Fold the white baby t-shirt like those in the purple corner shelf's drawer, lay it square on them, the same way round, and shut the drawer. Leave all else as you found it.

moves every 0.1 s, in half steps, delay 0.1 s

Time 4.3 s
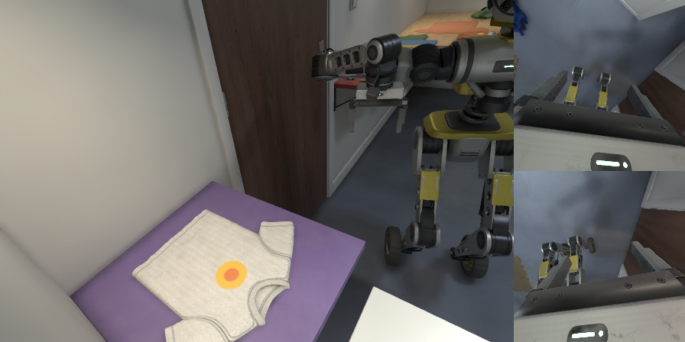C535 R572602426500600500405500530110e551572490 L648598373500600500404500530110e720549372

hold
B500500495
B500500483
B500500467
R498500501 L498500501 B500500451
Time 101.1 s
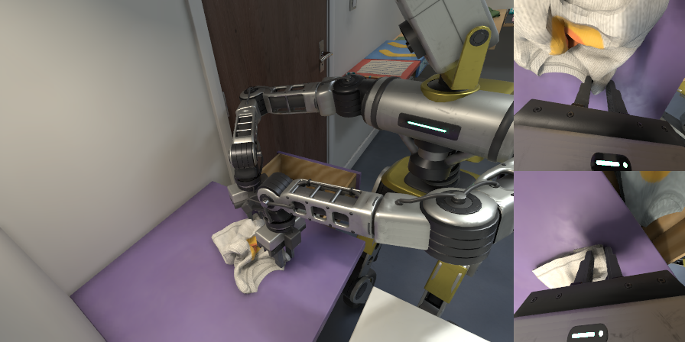C535 R482642393500600499593501536022e490583465 L499643356499600500575500566027e559579317

hold
hold
hold
R501504502
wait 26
R500506500502500499496 L500506500500502497493
hold
R501504502500500500497 L501504502
R501504502500500500491
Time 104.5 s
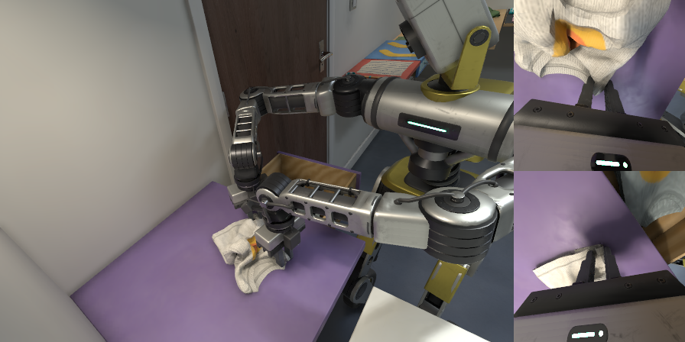C535 R482642393499600500593501536015e490583464 L499643356500600500576500565020e559579317

R501506502502500499497 L503504500500500500493
R500506500502500499505
L500506500
R500504500
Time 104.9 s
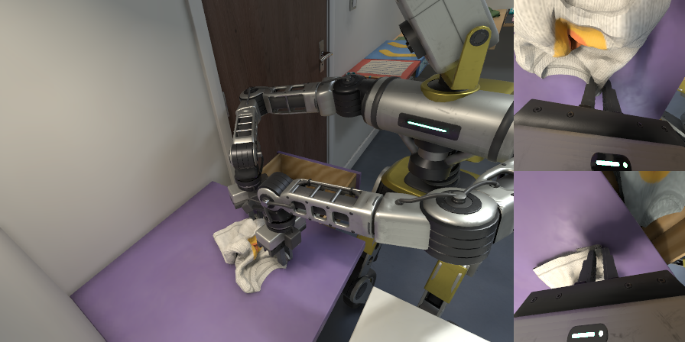C535 R482642393499600500593501536013e490583464 L499643356499600500576500565013e559579317

R500506500499500498493 L500504500502500499493
R500506500499498498493 L500506500502500499493
hold
hold
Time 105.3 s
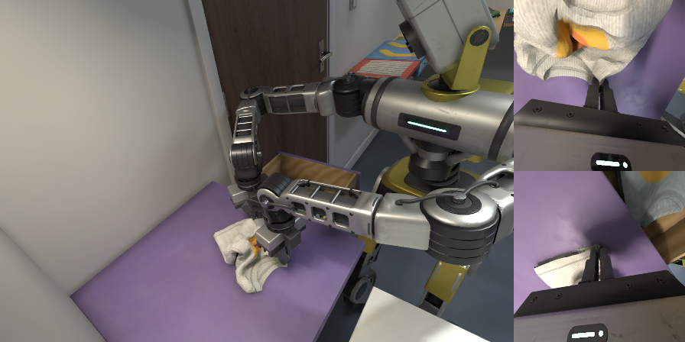C535 R482642393500600499593501537005e490583465 L499643356500600501576500565005e559579317

L501504502
hold
R500504500502502499490 L500506500499500498490
hold
R498504501500500500500
hold
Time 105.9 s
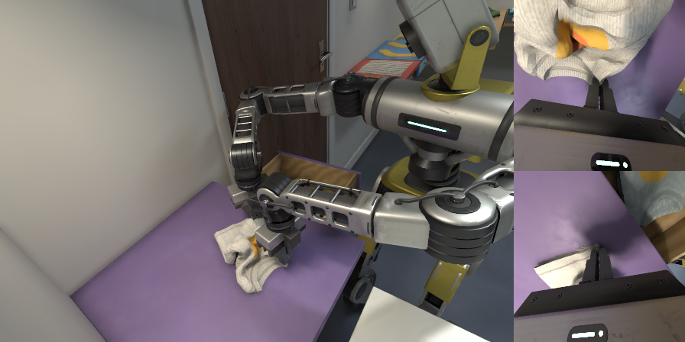C535 R482642393500600500593500536004e490583464 L499643356500600500576500565004e559579317

L500504500
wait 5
R498496501 L503500500
R497490503502498499500 L504492499502502499500
R495482504500494500500 L506482498500504500500
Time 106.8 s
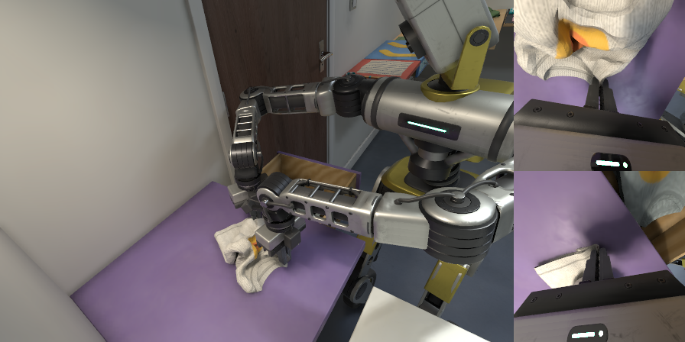C535 R482642393500600500593500537004e490583465 L499642356500600500576500565004e559579316

R495474504500492500500 L510474496500506500500
R491472508500492500500 L513470494
R485472510500490503500 L516472488498502501500
R482474516500488503500 L521472487497504503500
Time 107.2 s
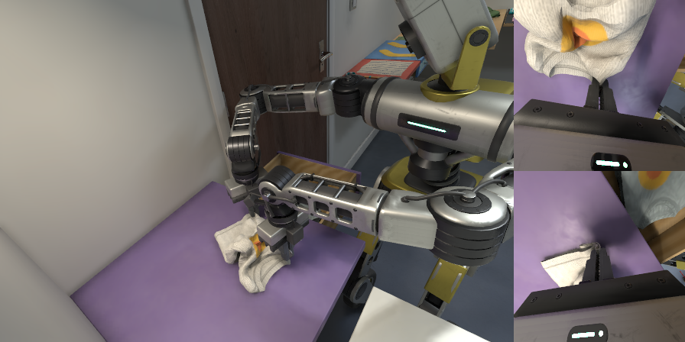C535 R481637394500600500591500541004e490582466 L501638355500600500578500563004e560577314

R479474518500486503500 L524474485
R477476520498486501500 L525474483498502501500
R479476521498488501500 L525474483498502501500
R479474521498488504500 L524474485498504501500
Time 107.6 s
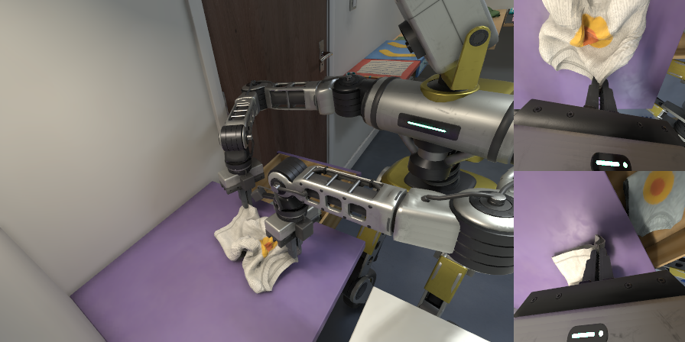C535 R476631398498600499586502551004e492579470 L507631352498600499579503561004e564572307

R480474520498488504500 L521474484498504501500
R485474516500488503500 L519474488497502503500
R488472513497490503500 L515472492497500503500e512478487
R491470511495492504500 L513470494497498505500e511472491
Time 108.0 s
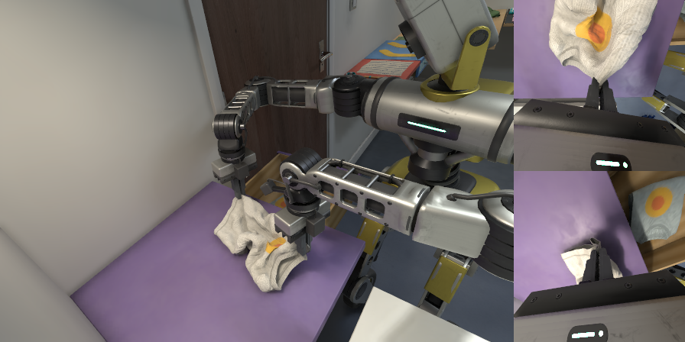C535 R472626402496600498582505557004e494578472 L511626349496600497580504559004e567570303

R492468509497496505500 L513468497497496505500
R494468508497496505500 L513468497495496504500
R494466508495496507500 L511466498495496504500
R494466508495496507500 L513466499495498507500
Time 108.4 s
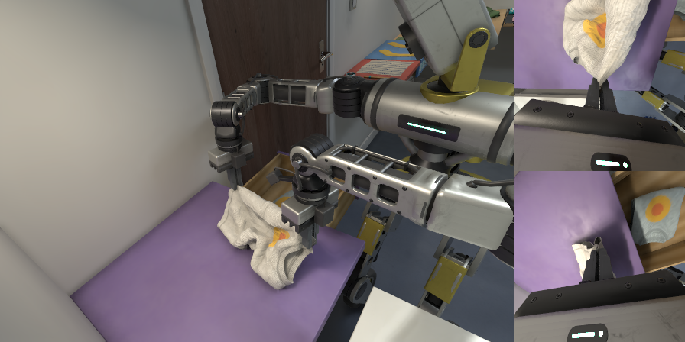C535 R470619404493600495579509560004e495577475 L513619348493600495579509561004e569565301

R495466507497496505500 L514466501495498507500
R495464507495496504500 L513464502494496505500
R495464507495496504500 L511464504495496504500
R497466505497496505500 L510466505495496504500
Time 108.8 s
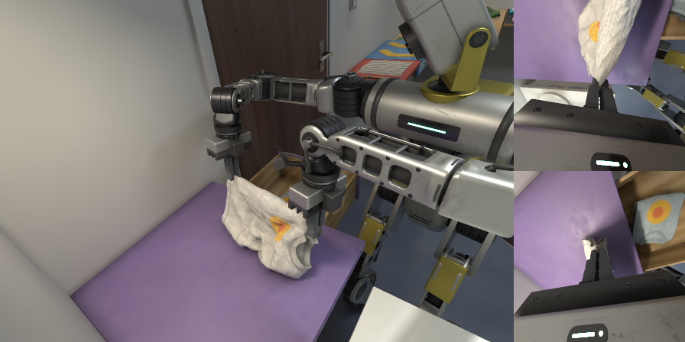C535 R469612406489599491577514562004e497576477 L516612348489599491577515562004e571560300

R500468503497496505500 L507470505497496505500
R500474503497498505500 L505474506
R500482503 L505482503497498503500
hold
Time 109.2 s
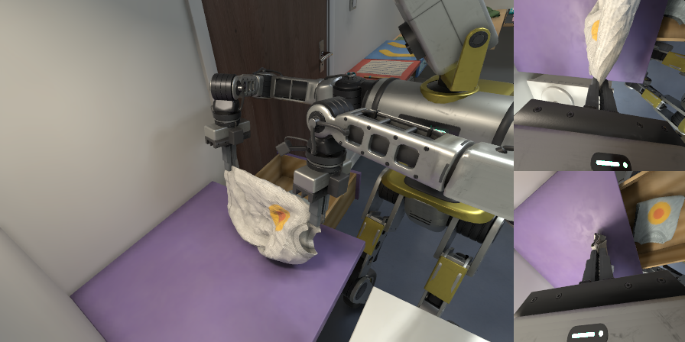C535 R469605406485598488575519564004e498575478 L518605349486598488575518564004e572556301

R500498500 L500498500
hold
hold
hold
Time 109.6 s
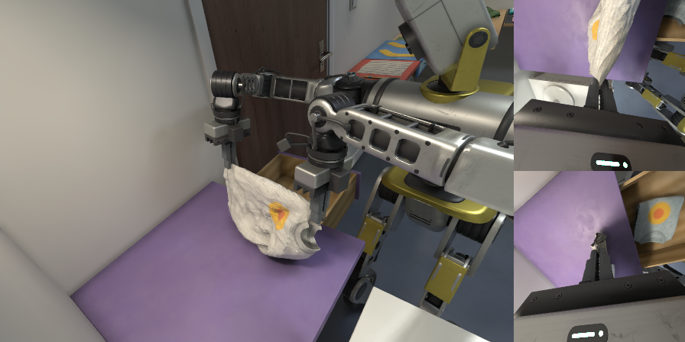C535 R469604407485598488575519563004e498575478 L518604349485598487574519564004e572555301

hold
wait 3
R501494502498498501500 L503494503
R504486505497498503500 L504486505498500501500
R505478506497500503500 L507478505497500503500
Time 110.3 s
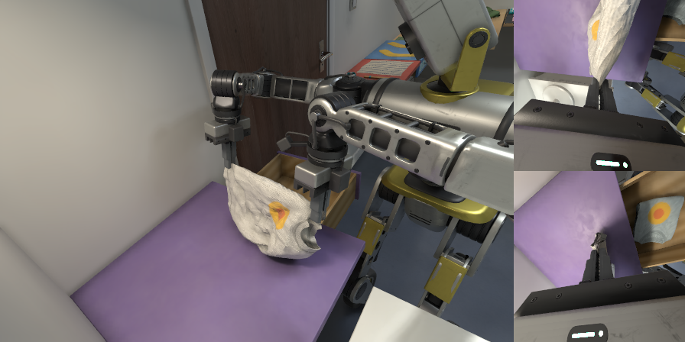C535 R469603407485598487574520564004e498575478 L518603350485598487574520564004e572555301

R507474508498500504500 L508472506497500505500
R508468509497500505500 L508466506495500507500
R509464511494500505500 L511464506494500505500
R509464511494500505500 L511462509495500504500
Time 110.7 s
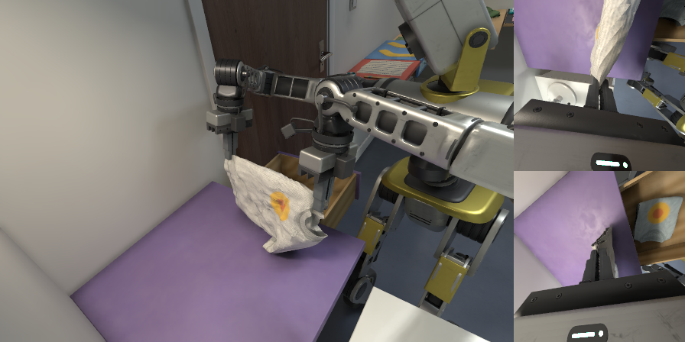C535 R471597408482597484574524563004e499574479 L520597351482597485573524563004e573551302

R509464511495500507500 L511462509495500504500e507470508
R509464511497500505500 L511464509495500507500e508468509
R509462511497500505500 L511464509495500507500
R506464510494500505500 L509464508494500505500
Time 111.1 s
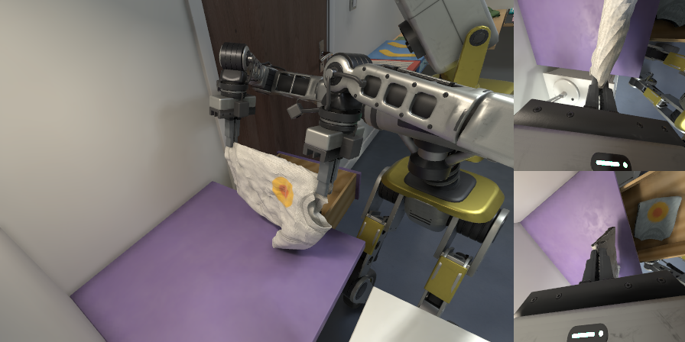C535 R473589411478596481573529562004e501573481 L522589353478596481572529562004e574545304

R506464510494500505500 L511462506495500504500
R509464511497500505500 L511462509495500504500
R509462511497500505500 L511462509494500505500e516464512
R509464511497500505500 L511464509494500505500e522454516
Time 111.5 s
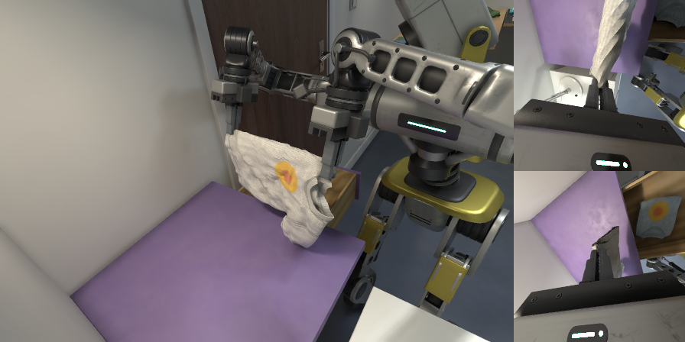C535 R475581413474594478571534561004e501572482 L524581355475594478571534561004e576541306

R509464511494500505500 L512464508495500507500e522460513
R508466509495500507500 L510466505497500505500
R505470509497500505500 L508470506495500504500
R505476506 L505476506497500503500
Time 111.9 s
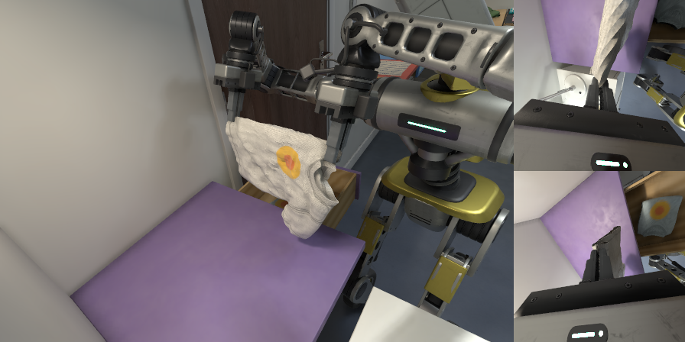C535 R477573415470592474570540560004e501571482 L527573357470592475570539560004e580532309

R504484505498500501500 L504482505497500503500
R503492503 L503490500
R501498502498500501500
hold
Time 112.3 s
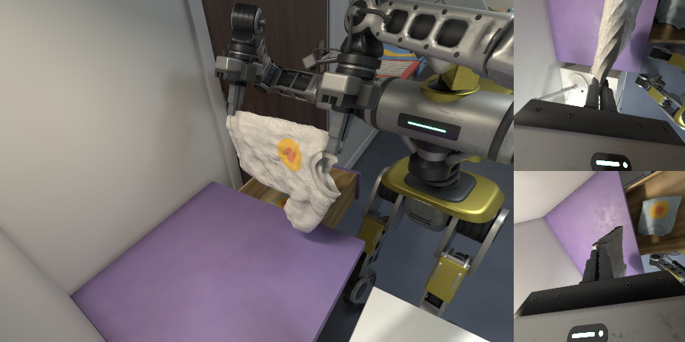C535 R478570416470591473569540560004e501570482 L527570358469591474569541559004e580531310

hold
hold
R498500501
hold
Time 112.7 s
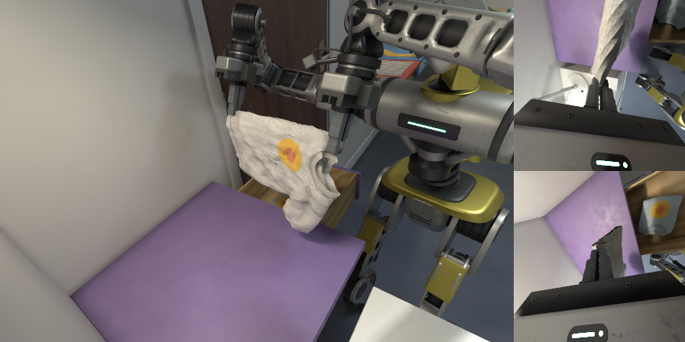C535 R478570416469591473569541559004e501570482 L527570357469591474569541559004e580531310

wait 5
R499502498 L500504500
R497506497 L497506500
R499508496503500500500 L497508500502500499500
R499508496 L497508500
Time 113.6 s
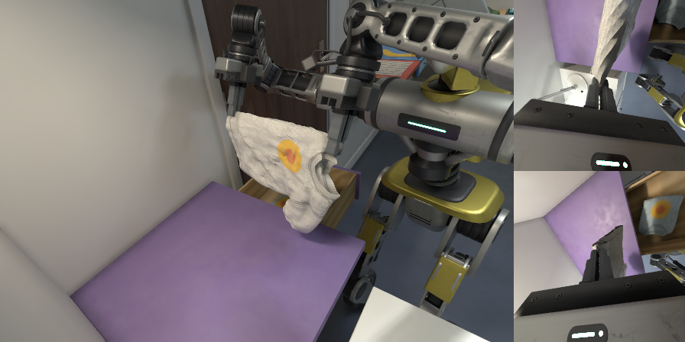C535 R477571415469591473569541560004e501571482 L527571358470592474570540560004e580531310

R499506496 L496506498
R499506498502500499500 L496506498500500500500
R499506498 L497506500
R499506496 L497508500
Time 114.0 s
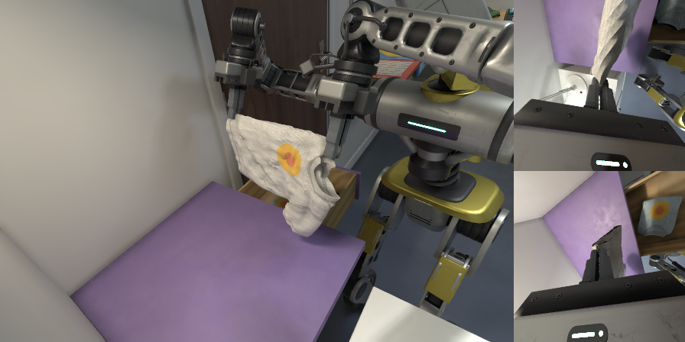C535 R477573415470592475570539560004e501571481 L526573357470592475570539560004e579532310

R500504497 L500504500500500500500
hold
hold
hold
L499500498
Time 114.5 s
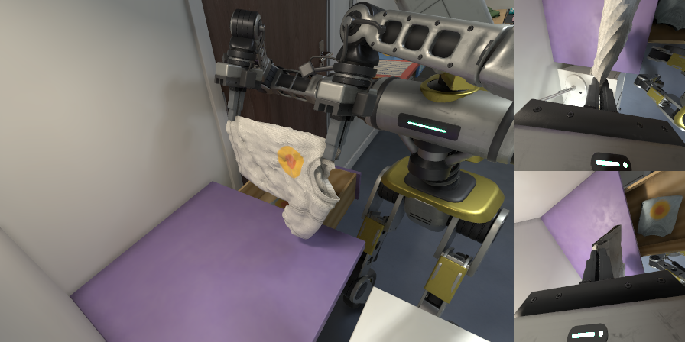C535 R477573414470592475570539560004e501571481 L526573357470592475570539560004e579532310

hold
hold
hold
hold
hold
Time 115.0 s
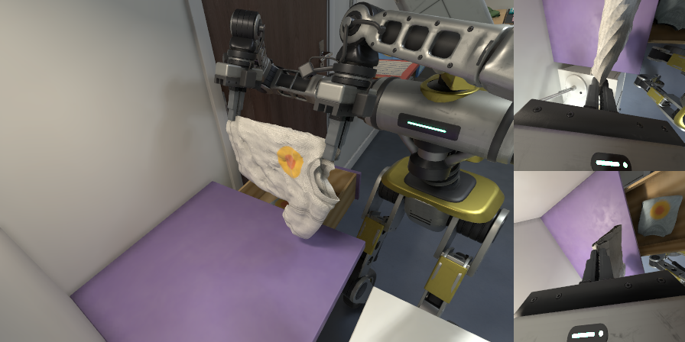C535 R477573414470592475570539560004e501571481 L526573357470592475570539560004e579532310

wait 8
R500508500 L500506500
R499514498 L500514500
R497522500 L499524498
R496528498 L497528497
